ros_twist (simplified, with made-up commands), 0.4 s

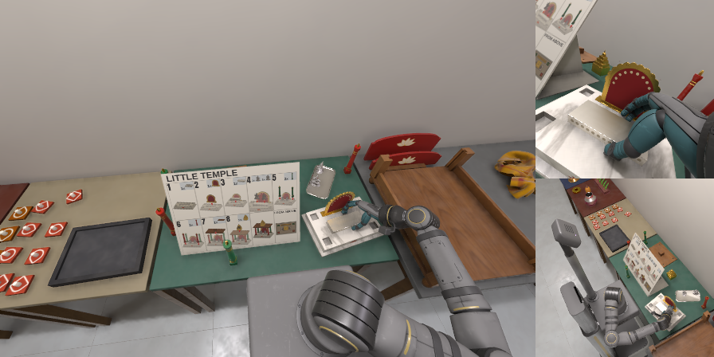R 336 -173 52, 0 44 -90, 97 20 10, 51, tips 12 7 104, 18 71 105, 3 70 105. Base. Camera 14 149 717, 62 -7 -78, -12 -99 0

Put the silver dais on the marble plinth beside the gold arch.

twist: {linear: {x: -0.010, y: -0.024, z: 0.055}, angular: {x: -0.09, y: 0.01, z: -0.13}}
gripper: {position: 0.051}
thumb: {thumb_x: 0.000, thumb_y: 0.000, thumb_z: 0.000}
index: {index_x: 0.000, index_y: 0.000, index_z: 0.000}
middle: {middle_x: 0.000, middle_y: 0.002, middle_z: 0.000}
cmd_vel: {linear: {x: 0.000, y: 0.000}, angular: {z: 0.000}}
